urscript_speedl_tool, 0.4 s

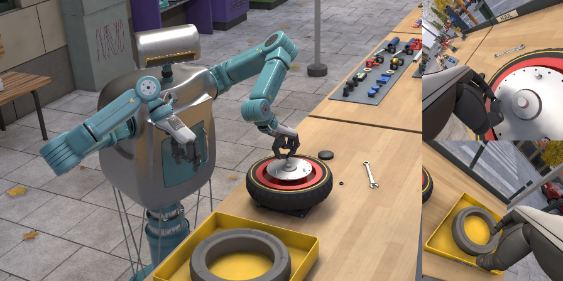R -125 748 1400, 0 100 0, 72 0 -70, 32, tips 16 15 124, 15 79 126, 6 44 74. L 173 893 1663, 0 100 0, -80 0 -60, 2, tips 18 -34 106, 18 -58 108, 6 -45 63. Base. Camera 1020, -3 44 90, 100 8 0

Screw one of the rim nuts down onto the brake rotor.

speedl(in_tool([0.000, 0.000, 0.000, 0.00, 0.00, 0.00]), a=5) # right
rq_move(172) # right
set_thumb([0.000, 0.000, 0.000]) # right
set_index([0.000, 0.000, 0.000]) # right
set_middle([0.000, 0.000, 0.000]) # right
speedl(in_tool([0.001, 0.000, 0.012, 0.00, 0.00, 0.00]), a=5) # left
rq_move(254) # left
set_thumb([0.000, 0.000, 0.000]) # left
set_index([0.000, 0.000, 0.000]) # left
set_middle([0.000, 0.000, 0.000]) # left
set_base([0.000, 0.000, 0.000])
